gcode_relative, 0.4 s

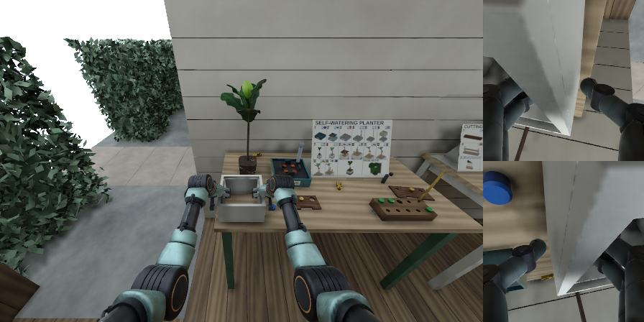R 736 -95 890, 57 21 -80, -12 98 17, 34, tips 0 -26 145, 12 25 146, -12 25 146. L 736 98 889, 56 -21 -80, 13 98 -17, 34, tips 0 26 146, 12 -24 147, -12 -25 147. Base. Head 0 35. Camera 141 0 1504, 82 0 -57, 0 -100 0

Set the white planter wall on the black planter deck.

T1 G91 G1 X0.0 Y0.0 Z0.0 A0.0 B0.0 C0.0 S20.6
T1 M100 (thumb) 0.0 7.0 0.0
T1 M100 (index) 0.0 -5.9 0.0
T1 M100 (middle) 0.0 -6.4 0.0
T2 G91 G1 X0.0 Y0.0 Z0.0 A0.0 B0.0 C0.0 S17.1
T2 M100 (thumb) 0.0 -7.7 0.0
T2 M100 (index) 0.0 7.7 0.0
T2 M100 (middle) 0.0 6.9 0.0
